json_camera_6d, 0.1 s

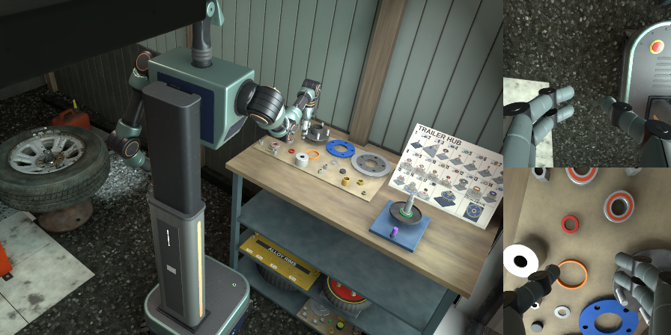R 249 -170 1980, -6 79 62, 16 -60 78, 61, tips 0 -40 145, 12 39 147, -12 39 146. L -472 189 2037, -17 74 64, 79 49 -36, 30, tips 0 24 145, 12 -23 147, -12 -23 147. Base. Camera 2028, 6 -78 -62
{"right": {"position": [0.249, -0.170, 1.980], "rotation": [-0.985, -0.149, 0.090, 0.162, -0.600, 0.783], "gripper": 0.061, "thumb": [0.000, -0.040, 0.145], "index": [0.012, 0.039, 0.147], "middle": [-0.012, 0.039, 0.146]}, "left": {"position": [-0.472, 0.189, 2.037], "rotation": [0.583, -0.449, 0.677, 0.794, 0.494, -0.356], "gripper": 0.030, "thumb": [0.000, 0.024, 0.145], "index": [0.012, -0.023, 0.147], "middle": [-0.012, -0.023, 0.147]}, "base": [0.000, 0.000, 0.000]}

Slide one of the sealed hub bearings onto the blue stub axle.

{"right": {"position": [0.244, -0.173, 1.976], "rotation": [-0.985, -0.144, 0.094, 0.162, -0.603, 0.781], "gripper": 0.061, "thumb": [0.000, -0.040, 0.145], "index": [0.012, 0.039, 0.146], "middle": [-0.012, 0.039, 0.146]}, "left": {"position": [-0.476, 0.190, 2.037], "rotation": [0.584, -0.454, 0.673, 0.794, 0.492, -0.357], "gripper": 0.030, "thumb": [0.000, 0.024, 0.146], "index": [0.012, -0.023, 0.147], "middle": [-0.012, -0.023, 0.147]}, "base": [-0.041, 0.017, 0.091]}
